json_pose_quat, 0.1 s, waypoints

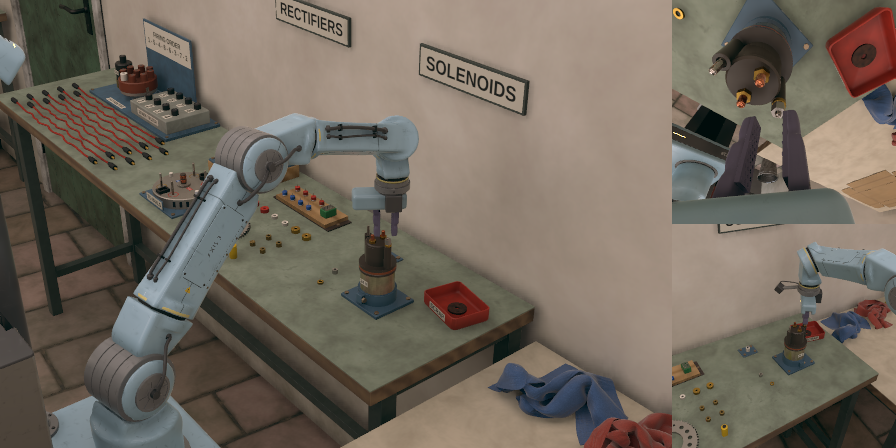R 663 55 181, 0 0 -100, 82 -57 0, 22. Camera -399 -1164 1080, 53 70 -48, 79 -61 -1
{"arm": {"position": [0.663, 0.055, 0.181], "rotation": [0.000, -0.887, -0.461, 0.002], "gripper": 0.022}}

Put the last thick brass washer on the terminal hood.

{"arm": {"position": [0.657, 0.074, 0.202], "rotation": [0.000, -0.876, -0.482, 0.002]}}
